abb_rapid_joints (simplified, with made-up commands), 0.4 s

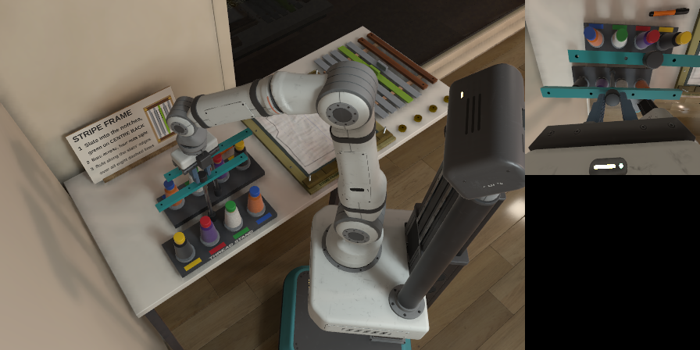R joints 11 6 113 0 61 31, 472 -80 1060, -1 0 -100, -66 -75 1, 27. Torso joints 469. Base. Camera 213 562 1998, 9 -57 -82, -99 -10 -4
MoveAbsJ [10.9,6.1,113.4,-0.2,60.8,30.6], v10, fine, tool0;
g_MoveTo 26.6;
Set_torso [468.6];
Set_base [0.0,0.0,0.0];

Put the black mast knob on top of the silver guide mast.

MoveAbsJ [10.9,6.4,113.7,-0.2,60.2,30.5], v10, fine, tool0;
g_MoveTo 0.0;
Set_base [-0.1,0.0,0.0];
